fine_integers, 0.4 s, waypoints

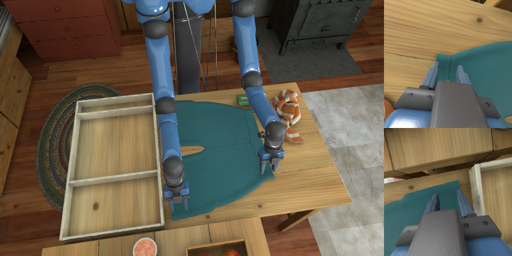R 779 -359 51, 39 -8 -92, -21 -98 0, 45. L 759 65 50, 31 -7 -95, -21 -98 0, 45. Base. Camera 1060 -402 1107, -50 18 -85, 35 94 0
77949,-35936,5074,30196,-3202,6353,4492,75940,6493,5003,30502,-3222,4974,4512,0,0,0

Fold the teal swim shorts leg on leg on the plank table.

80339,-36501,3395,30184,-3199,6400,4492,78005,6063,3430,30500,-3196,5007,4512,8,-6,-1
